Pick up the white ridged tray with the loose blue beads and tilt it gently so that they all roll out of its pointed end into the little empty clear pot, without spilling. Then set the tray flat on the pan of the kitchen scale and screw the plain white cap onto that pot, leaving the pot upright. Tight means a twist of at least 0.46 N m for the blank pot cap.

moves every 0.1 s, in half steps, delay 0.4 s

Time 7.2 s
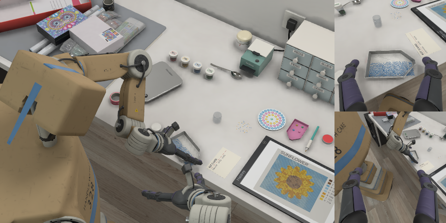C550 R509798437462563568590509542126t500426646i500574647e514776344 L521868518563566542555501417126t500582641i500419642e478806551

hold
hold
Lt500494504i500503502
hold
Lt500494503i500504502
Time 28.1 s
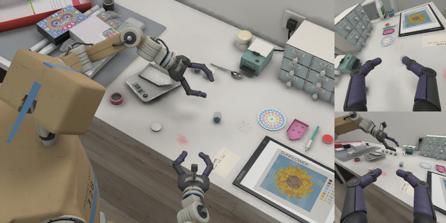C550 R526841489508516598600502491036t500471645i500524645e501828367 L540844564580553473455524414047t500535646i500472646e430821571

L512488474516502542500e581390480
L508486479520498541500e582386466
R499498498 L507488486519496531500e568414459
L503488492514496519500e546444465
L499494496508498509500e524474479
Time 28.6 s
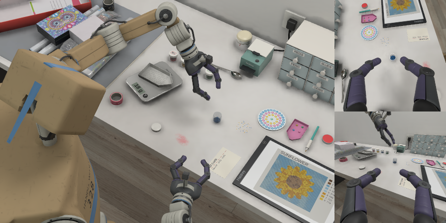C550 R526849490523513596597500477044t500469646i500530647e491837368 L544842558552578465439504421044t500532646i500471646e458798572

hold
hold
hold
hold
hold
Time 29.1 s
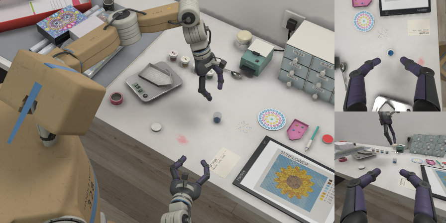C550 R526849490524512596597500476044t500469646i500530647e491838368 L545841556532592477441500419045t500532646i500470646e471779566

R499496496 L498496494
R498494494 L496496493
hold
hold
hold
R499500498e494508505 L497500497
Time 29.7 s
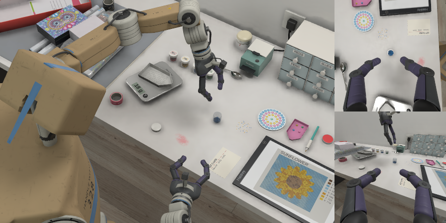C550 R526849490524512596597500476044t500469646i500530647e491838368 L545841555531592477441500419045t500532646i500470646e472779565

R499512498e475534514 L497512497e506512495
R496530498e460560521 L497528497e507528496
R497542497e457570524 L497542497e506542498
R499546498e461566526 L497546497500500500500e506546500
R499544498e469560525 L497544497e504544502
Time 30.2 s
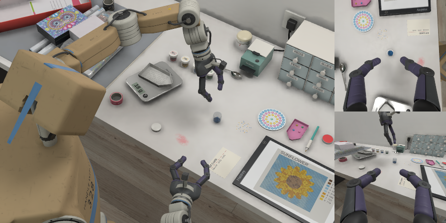C550 R526849489524512596597500476044t500469646i500530647e490838368 L545841555531592477441500419045t500532646i500470646e472779566

R499538498e473556524 L496536495e504542502
R499520498e479548524 L496518498e506532500
Re485528519
hold
hold
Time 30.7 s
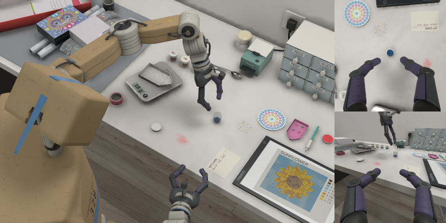C550 R525862489524512596597500476044t500469646i500530647e479856374 L545854555531592477441500419045t500532646i500470646e472790567

hold
hold
L499502496
L500506494
L503512492e506498495
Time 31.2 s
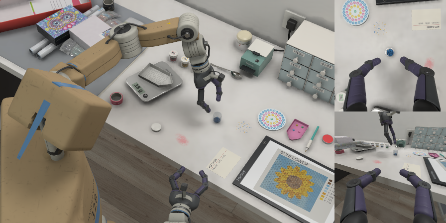C550 R525863489524512596597500476044t500469646i500530647e475862377 L545855555531592477441500419045t500532646i500470646e472794567

L505520490e508500493
L506522492e506504492
L506526492502500499500e510504494
L508526491
L508524491
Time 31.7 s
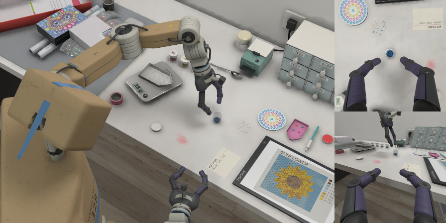C550 R525863489524512596597500476044t500469646i500530647e475862377 L546858554531592477441500419045t500532646i500470646e472795567

L506520492
L502516493
L500510494
L502502496
hold
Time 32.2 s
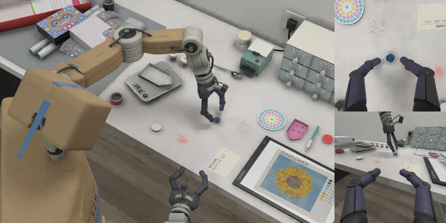C550 R525863489524512596597500476044t500469646i500530647e475862377 L549866552531592477441500420045t500532646i500470646e474796565

L497498497
hold
hold
Lt500495500i500504500
hold
Lt500495500i500505500
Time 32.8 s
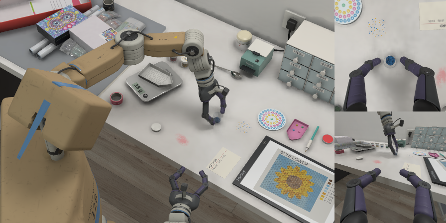C550 R525863489524512596597500476044t500469646i500530647e475862377 L550868552531592477441500419045t500532646i500470646e475798564

Lt500495500i500504500
Lt500495500i500504500
Lt500495500i500504500
Lt500495500i500504500
Lt500495500i500504500
Lt500498499i500503499
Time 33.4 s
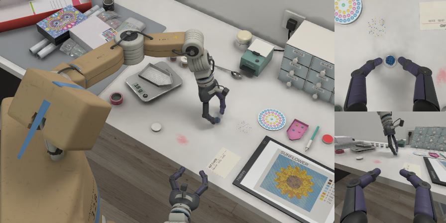C550 R525863489524512596597500476044t500469646i500530647e475862377 L550868552532592477441500419035t500526646i500474646e475798564

Lt500495498i500509497
Lt500491496i500516495
Lt500489496i500516495
Lt500489496
hold
hold
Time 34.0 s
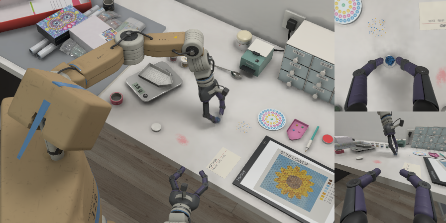C550 R525863489524512596597500476044t500469646i500530647e475862377 L550868552532592477441500419026t500521646i500478646e475798564

L496490495
L495484494
L492480488500502500500
L487476479500504500500
L481476466500510500500
L475478456500518500500e492488507
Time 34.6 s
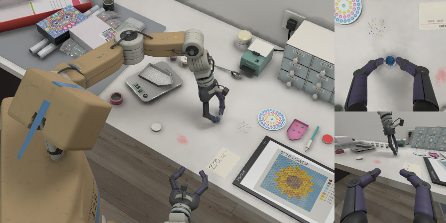C550 R525863489524512596597500476044t500469646i500530647e475862377 L550868552531592477441500419024t500520646i500479646e475798564

L472484447500524500500e495488504
L471488446498528501500e502488499
L471492443498530501500e505488496
L470496441500532500500e505490496
L470500444500530500500
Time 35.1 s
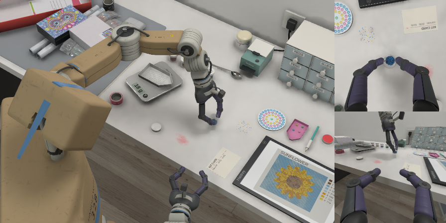C550 R525863489524512596597500476044t500469646i500530647e475862377 L545863544529592474433501426024t500520646i500479646e472796567

L471504446498530501500
L472510447498526501500
L476512452500520500500
L480516462500514500500
L485518473
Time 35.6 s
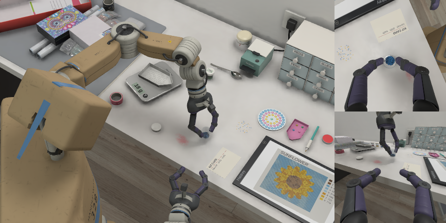C550 R525863489524512596597500476044t500469646i500530647e475862377 L538862528521592467415501448024t500520646i500479646e472794567

L491514484
L495508491
L497504497
hold
hold
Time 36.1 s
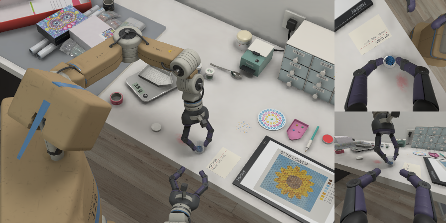C550 R525863489524512596597500476044t500469646i500530647e475862377 L532867518516592465408500460024t500520646i500479646e473797566

hold
hold
L499496498
L500496500
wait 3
Lt500495499i500508498
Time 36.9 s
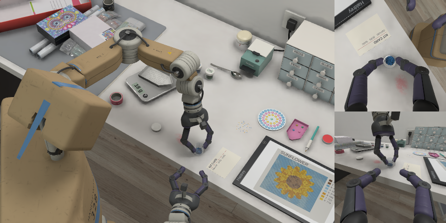C550 R525863489524512596597500476044t500469646i500530647e475862377 L532868518516592465409500460024t500520646i500479646e473798565

Lt500499500i500501500
Lt500502500i500498500
Lt500504500i500496500
Lt500509500i500492500
Lt500509500i500492500
Lt500506500i500495500
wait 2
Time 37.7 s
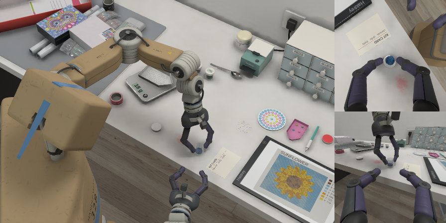C550 R525863489524512596597500476044t500469646i500530647e475862377 L533868518516592465409500460031t500523646i500476646e473798565

hold
L496490501
L494480505
L488468513
L479460521e480468517
L465456530501504502500e472458522
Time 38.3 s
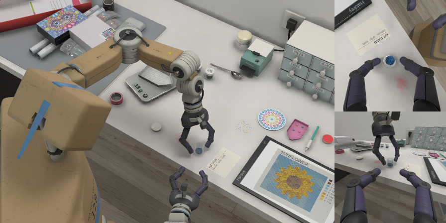C550 R525863489524512596597500476044t500469646i500530647e475862377 L533868518516592465409500460044t500531646i500470646e473798565

L451456538504506502500e464454529
R500498503 L441464541513512502500e462452520
R502500509 L436476540520520504500e472448511
R506502519 L434486540525524507500e481454503
R507500529502500499500 L434490537528526507500e486454499
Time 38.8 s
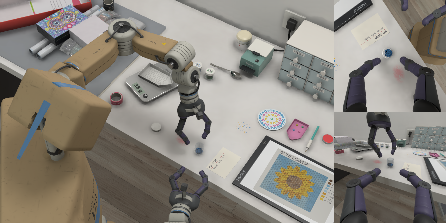C550 R525863489524512596597500476044t500469646i500530647e475862377 L528860523516592465408501460044t500531646i500470646e468791570

R506504534 L432500535529528509500e489456496
R509502537 L431504534528530507500e491460492
R509502535 L442510527524524506500e492470494
R509500532 L455514521521520506500e500482494
R506502522 L471516512512512505500e506488492
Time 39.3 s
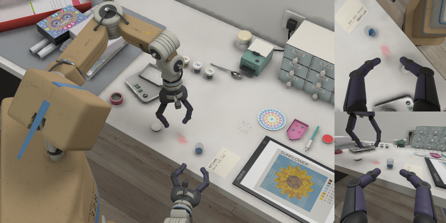C550 R527864494524512596597500476044t500469646i500530647e477861381 L511855535508598480403503478044t500531646i500470646e459779574

R502500511 L484512503505506503500e506494495
R498498504 L494504500e506496495
Le504502499
hold
hold
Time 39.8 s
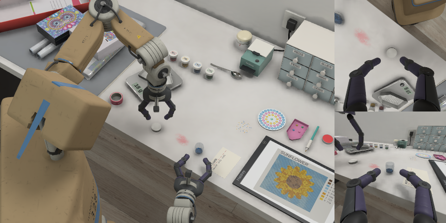C550 R529866503524511596597500476044t500469646i500530647e480858390 L497859543500600499400500498044t500531646i500470646e457771573

hold
L497502497
L497506497
L499514498
L499522498
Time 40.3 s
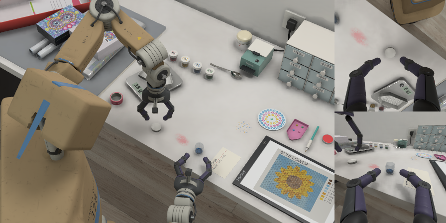C550 R529866504524512596597500476044t500469646i500530647e480858390 L496860543500600500400500499044t500531646i500470646e457771573

L497528497
L499530496
L499524496
L499518498502498499500
L499514498
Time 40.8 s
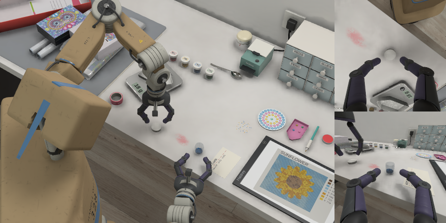C550 R529866504524512596597500476044t500469646i500530647e480858390 L496864543500600500400500499044t500531646i500470646e458773573

L499510498
L497506497
hold
hold
L497500500
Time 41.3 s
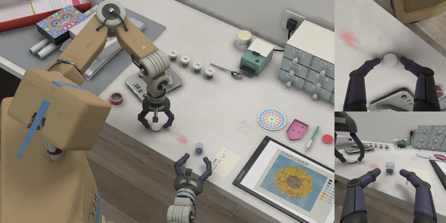C550 R529866504524512596597500476044t500469646i500530647e480858390 L497871543500600500400500498044t500531646i500470646e460777573

hold
hold
Lt500495500i500504500
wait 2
L499500498t500495500i500504500
Lt500495500i500504500
Lt500495500i500504500
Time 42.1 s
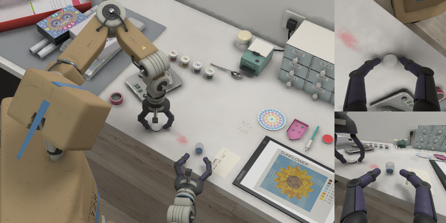C550 R529866504524512596597500476044t500469646i500530647e480858391 L496872543500600500400500499042t500529646i500470646e460778573

Lt500495500i500504500
Lt500499500i500500501
Lt500496499i500505499
Lt500494498i500508498
hold
Lt500494498i500508498
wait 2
L499494498
L499488498
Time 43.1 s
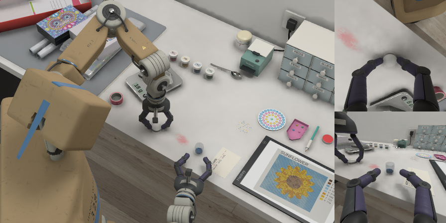C550 R529866504524512596597500476044t500469646i500530647e480858391 L497872543500600500400500499030t500523646i500476646e460778573

L500478497
L502472493e502480493
Re516494494 L502480493
Re528490483 L500490497
Re532486482
R499498498e531486486 L500494497
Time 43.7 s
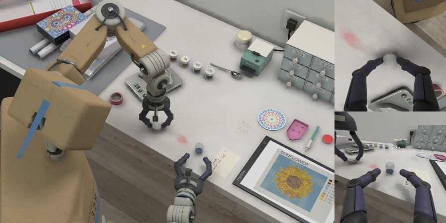C550 R529866504524512596597500476044t500469646i500530647e480858390 L497869543500600500400500498030t500523646i500476646e460777573

R500500500e520490496 L509478489
R501502504 L521462482
R502506509 L534460472500502500500
R503510516 L543468467
R504512520 L549476465500502500500
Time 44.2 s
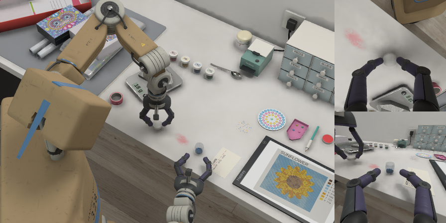C550 R529866504524512596597500476044t500469646i500530647e486856387 L497867542500600500400500498030t500523646i500476646e460774573

R503514521 L551482464500502500500
R503512521 L549488462500504500500
R504510520 L552492459
R503506519 L552498459500502497500
R502502517 L551502461500504497500
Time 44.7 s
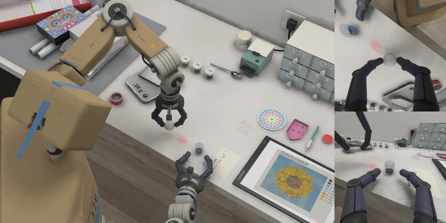C550 R531869508524512596597500476044t500469646i500530647e487854391 L509859534500600500400500500030t500523646i500476646e468769565

R502502514 L548504463
R502500511e510486518 L546504465502502499500
R501498507e512488511 L537506470
R500498503e509490508 L530506476
L518504484499502498500
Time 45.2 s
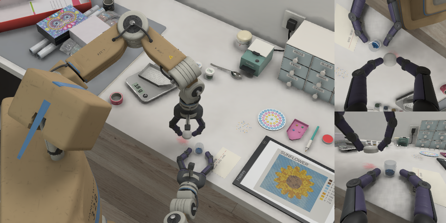C550 R532872514524512596597500476044t500469646i500530647e487852398 L524859524500600500400500503030t500523646i500476646e479769552

R499496498 L508502491
L503498495
hold
hold
Rt500501500i500499500
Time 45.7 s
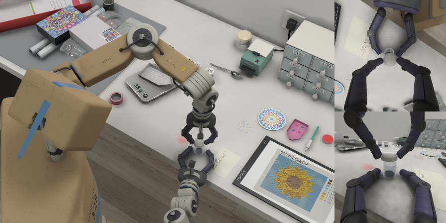C550 R532873516524512596597500476044t500469646i500530647e489849400 L532861518500600500400500504030t500523646i500476646e487772542

Rt500505500i500495500
hold
Rt500505500i500495500
Rt500505500i500495500
Rt500505500i500495500
Rt500505500i500495500
Rt500505500i500495500
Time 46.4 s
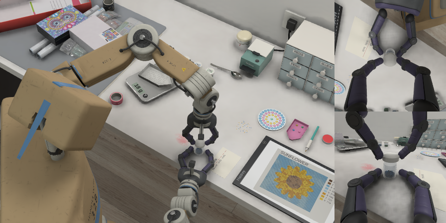C550 R532873516524512596597500476037t500473646i500527647e489849400 L533861518500600500400500505030t500523646i500476646e487772541

Rt500503499i500495498
Rt500507497i500489496
Rt500510495i500483493
Rt500511496i500484494
hold
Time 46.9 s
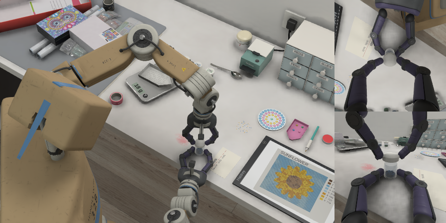C550 R532873516524512596597500476027t500479646i500522647e489849400 L533861518500600500400500505030t500523646i500476646e487772541

hold
Ri500484495
hold
hold
L497500497
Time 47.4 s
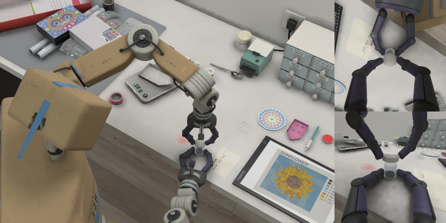C550 R533873516524512596597500476024t500479645i500520646e489849400 L533861518500600500400500505030t500523646i500476646e487772541

L497504497
L499506496
L499508496
L499510498
L497508500
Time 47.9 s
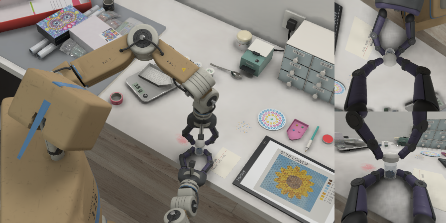C550 R532873516524512596597500476024t500479646i500520646e489849400 L533861518500600500400500504030t500523646i500476646e487772541

L497506500
L497508500
L497508500
hold
L497506500
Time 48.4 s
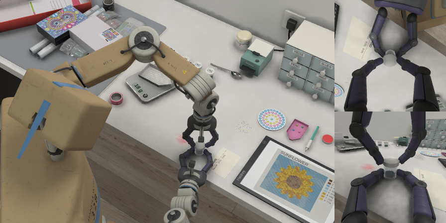C550 R532873516524512596597500476024t500479646i500520646e489849400 L533864517500600500400500505030t500523646i500476646e487774541

hold
hold
L497506500
hold
L497506500
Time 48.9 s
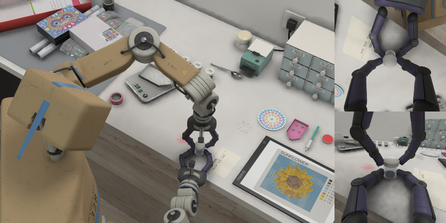C550 R532873516524512596597500476024t500479646i500520646e489849400 L533864517500600500400500505030t500523645i500476646e488775541

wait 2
Lt500491498i500514496
Lt500486496i500521493
L497498500t500485495i500522492e504496489
L499492498503500503500
L502492499502500514500t500485495
L503494497501500523500
L503494495500500516500
hold
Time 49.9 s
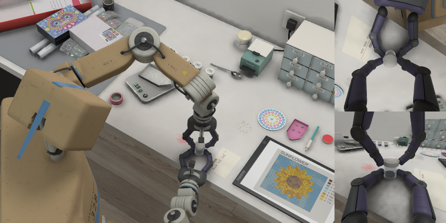C550 R532873516524512596597500476024t500479646i500520646e489849400 L533864518500600500400500505029t500523645i500477645e488774541

L496496498501500502500
hold
hold
hold
hold
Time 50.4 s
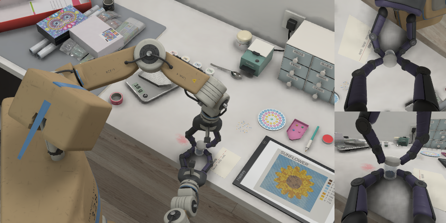C550 R532872516524512596597500476024t500479646i500520646e489849400 L534864517488599500401488504029t500523645i500477645e491775531

hold
hold
L496498498
hold
L496498498
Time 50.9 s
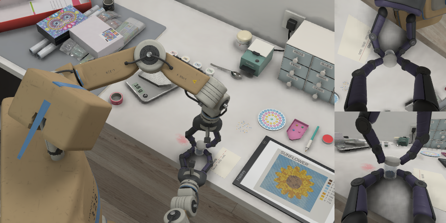C550 R533873516524512596597500476024t500479646i500520646e489849400 L534863517488599501401488505029t500523645i500477645e492775530

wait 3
L497498500
L497502500
hold
L496500498
L493498498
hold
L493498498
L493500498499508498500
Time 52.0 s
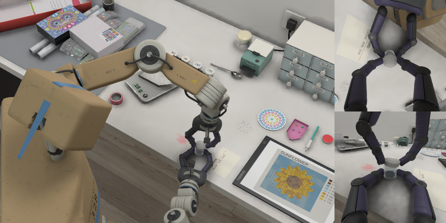C550 R532873516524512596597500476024t500479646i500520646e489849400 L534864518488599501401488504029t500523645i500477645e492776530

L493500498497516500500
L494500500498520501500
L496500498498520501500
L496500498497520500500
L496500498497520500500
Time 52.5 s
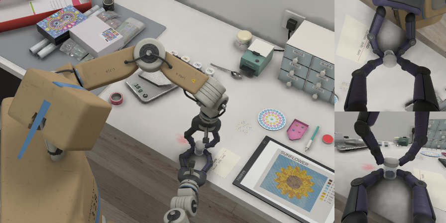C550 R532873516524512596597500476024t500479646i500520646e489849400 L533864518488599501401488507029t500522645i500477645e491775532

L496498498497520500500
L496498498497520500500
L496500498499520498500
L496500498499520498500
L496500498498520501500
